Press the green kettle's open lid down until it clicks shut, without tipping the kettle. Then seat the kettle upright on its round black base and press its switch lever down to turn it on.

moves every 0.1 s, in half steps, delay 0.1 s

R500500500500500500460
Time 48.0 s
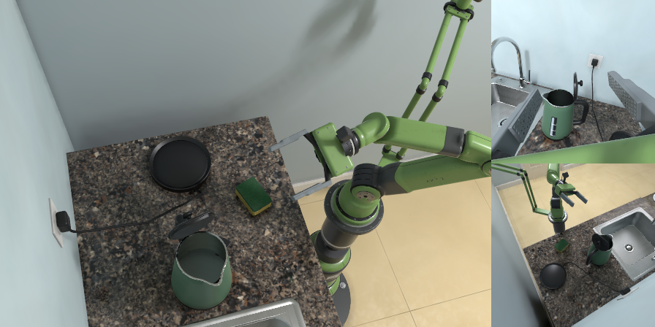C560 R537750386412509453454460579104

R496498498502498499460
R488494494505494496460
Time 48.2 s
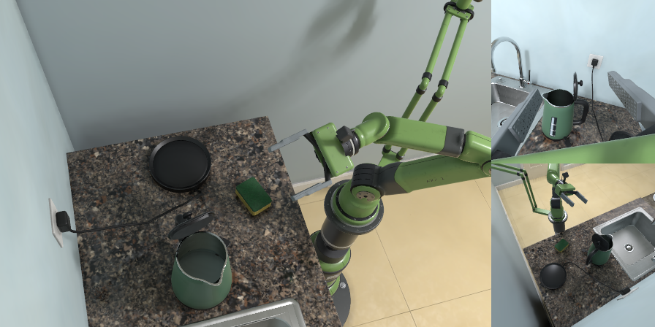C560 R537750386412509453454460579104

R473492489508488491460
R456490481513482484460
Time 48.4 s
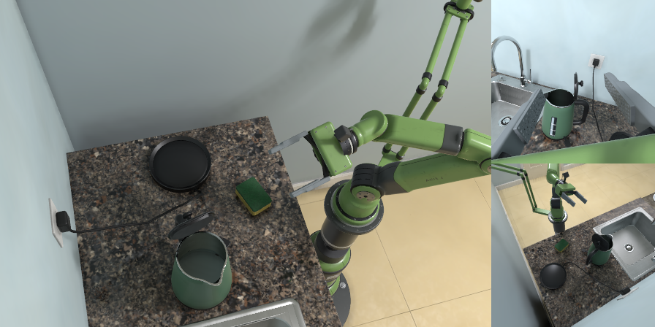C560 R535749386413511451451460578085

R437494479518474478460
R420502477523470471460
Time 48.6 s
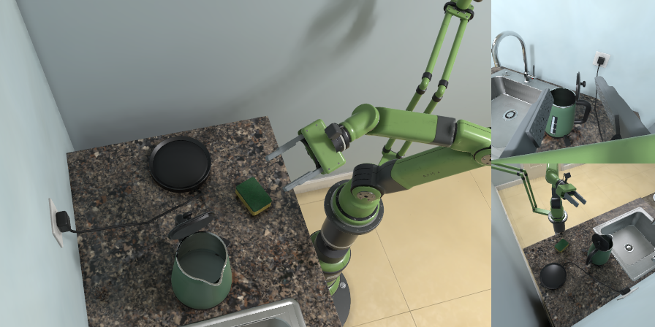C560 R531748384417518447444459572057

R406522483526468466460
R402538487528470465465
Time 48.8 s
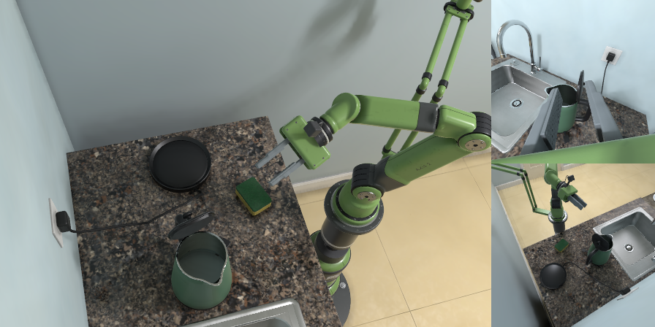C560 R523748382426531440433460562028

R400556494529474463500
R400568501531478465500
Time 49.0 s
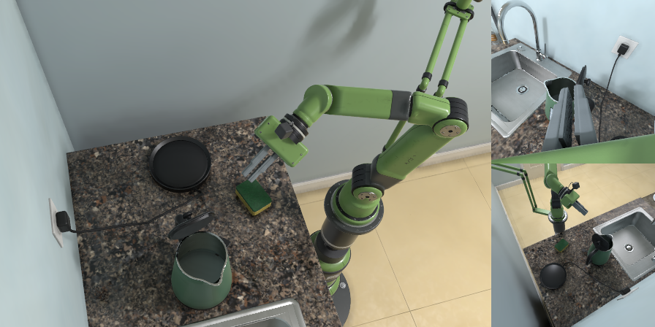C560 R513753380437546437422463551000

R403580507532480464500
R408586510532484466500
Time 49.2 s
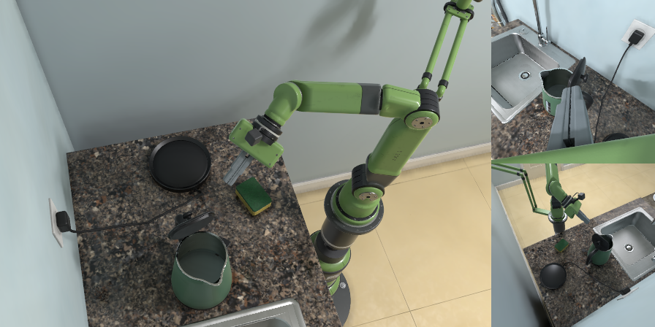C560 R503760380448560439415468541000

R420584513529488472500
R433576513525492477500
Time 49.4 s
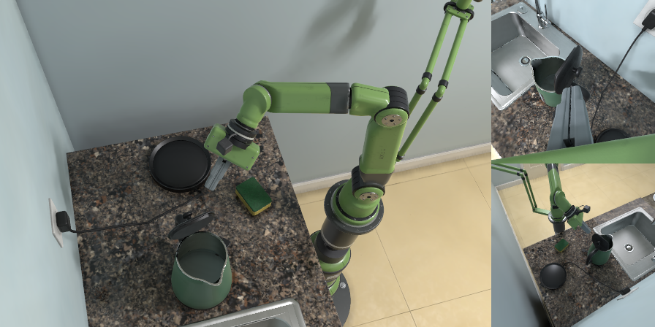C560 R495768381459571443409474533000

R452560511520496484500
R468540508514498491500
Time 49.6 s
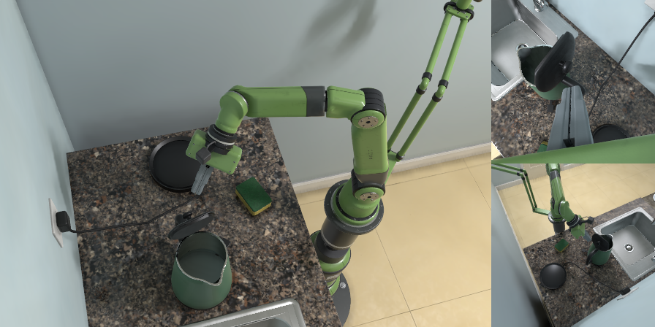C560 R489775382466579448407479529000

R483522504507500497500
R491508502503500497500
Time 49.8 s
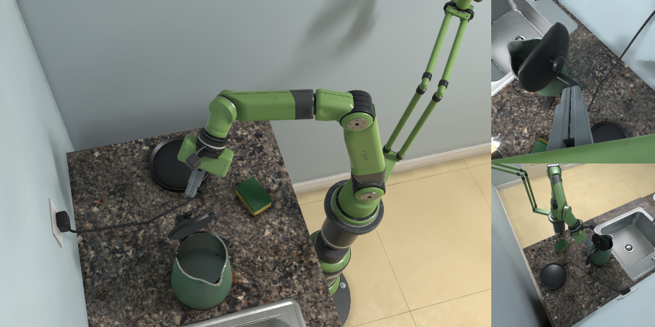C560 R486779383468581451406480527000

hold
hold
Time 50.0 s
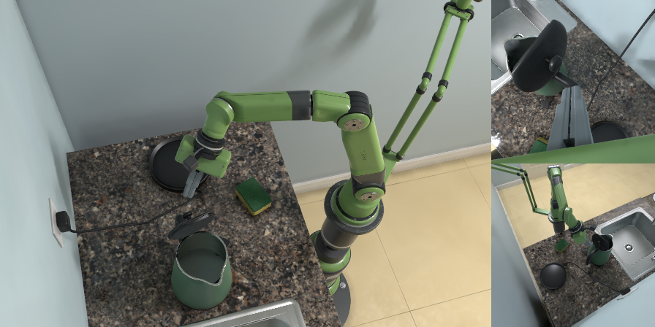C560 R485779383469582452406481527000

hold
R511502491
R522504480
